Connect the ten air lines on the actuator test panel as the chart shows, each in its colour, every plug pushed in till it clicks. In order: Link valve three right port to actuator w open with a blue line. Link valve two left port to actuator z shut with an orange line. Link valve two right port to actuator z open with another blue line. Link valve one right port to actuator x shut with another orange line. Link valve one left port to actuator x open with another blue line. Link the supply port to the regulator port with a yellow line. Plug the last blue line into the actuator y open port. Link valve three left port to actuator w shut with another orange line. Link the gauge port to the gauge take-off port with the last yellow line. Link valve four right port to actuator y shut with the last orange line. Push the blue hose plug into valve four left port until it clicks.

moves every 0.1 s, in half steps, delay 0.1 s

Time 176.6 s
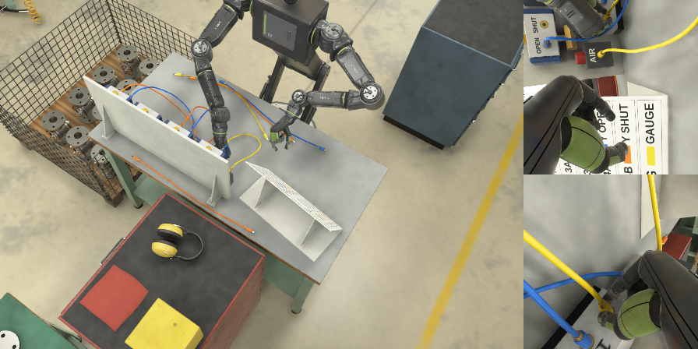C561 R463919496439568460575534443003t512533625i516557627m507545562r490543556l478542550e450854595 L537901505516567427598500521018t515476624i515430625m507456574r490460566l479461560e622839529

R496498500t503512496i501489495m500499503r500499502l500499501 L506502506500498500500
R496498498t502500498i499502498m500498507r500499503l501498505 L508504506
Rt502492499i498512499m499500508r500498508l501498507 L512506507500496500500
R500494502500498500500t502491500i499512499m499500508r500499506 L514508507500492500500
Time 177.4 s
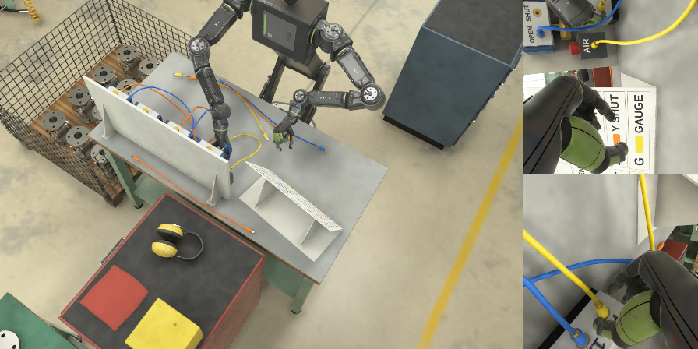C561 R465916499441569457578534448019t515524624i515572625m506544574r490541564l479540558e447853597 L542904508521567429596500529018t515476624i515430625m507456574r490460566l479461560e623842530

R480436543i500497500l500500501 L523510511500488498500
R458426530502498498500i500497500 L523510511500488498500
R460422530502502500500 L523512511500486500500
R482430539500506500500 L525512511498486500500
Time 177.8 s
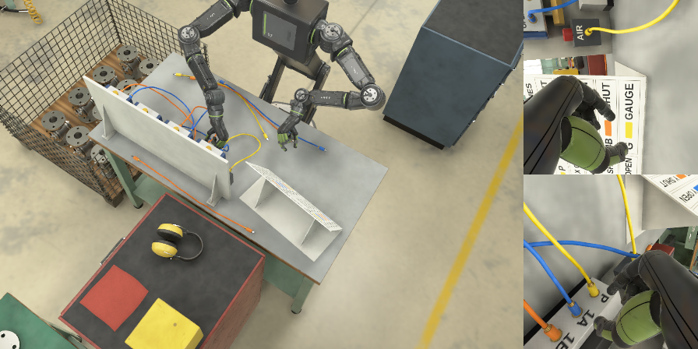C561 R460902507444570456581534451018t515524624i515571625m506543574r490541566l478540559e437844604 L548907510528567431593500538018t515476624i515430625m507456574r490460566l479461560e624844530

R511458555498516500500 L525510511498488500500
R530488568496526502500i500499500 L525510511500488500500
R546510571492532502500e493510510 L525508511500486500500
R552520569490536501500 L525508511500486500500
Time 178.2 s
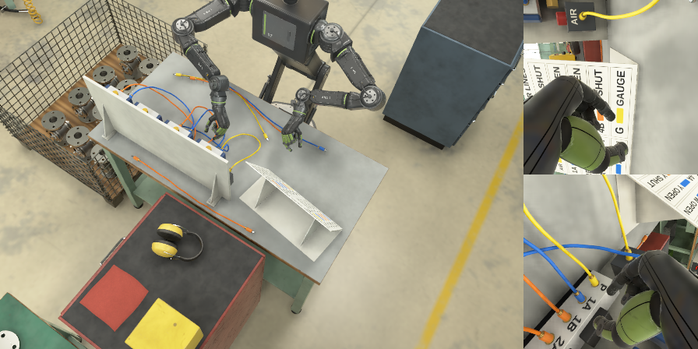C561 R463895519438569462573533440017t515524624i515570625m506543574r490541566l478540559e431840610 L553910512534567434588500547018t515476624i515430625m507456574r490460566l479461560e624846531

R552524567490538501500 L523510511500488500500
R552528567492540502500 L523510511500488498500
R550528569492540502500 L525510511500486498500
R546528571490538501500 L523508511500486500500
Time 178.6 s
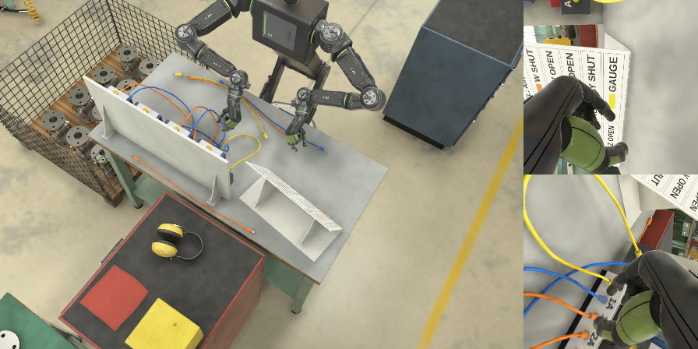C561 R473901534429566476553529420017t515524624i515570625m506543574r490541566l478540559e433847608 L559912514541567438584500555018t515476624i515430625m507456574r490460566l479461560e625848532

R542530572490538501500e538542474 L523508511500488500500
R538530574492540502500 L523508511498488500500
R534528576492540502500 L525510511498488500500
R530528578492538502500 L525510511500488500500
